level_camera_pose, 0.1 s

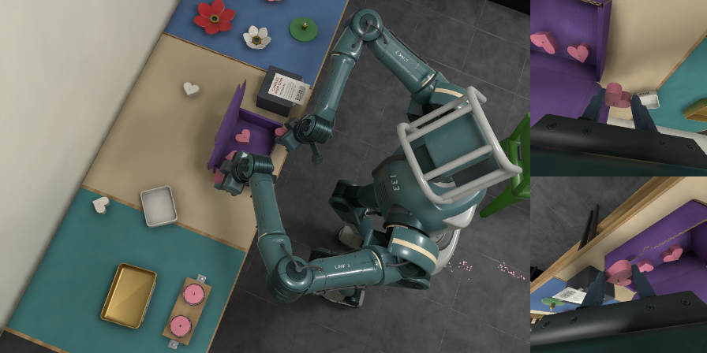R 183 1519 679, -31 90 31, -71 0 -71, 44. L 2 1486 527, -41 90 17, -35 1 -94, 45. Base. Camera 1618, 8 94 34, 100 -8 0
R546880420469590531429500429044 L501871382459590517465501406045 B500500500

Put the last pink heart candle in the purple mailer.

R542879420465590526441500419041 L501871382459590517465501406042
